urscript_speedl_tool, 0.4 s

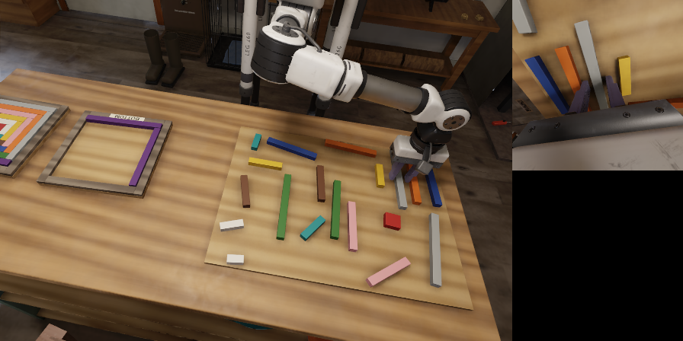R 413 611 472, 0 100 1, -99 0 16, 30. Base. Camera 641, 5 79 61, 100 -6 0

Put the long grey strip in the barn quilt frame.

speedl(in_tool([0.000, 0.000, 0.000, 0.00, 0.00, 0.00]), a=5)
rq_move(234)
set_base([0.000, 0.000, 0.000])
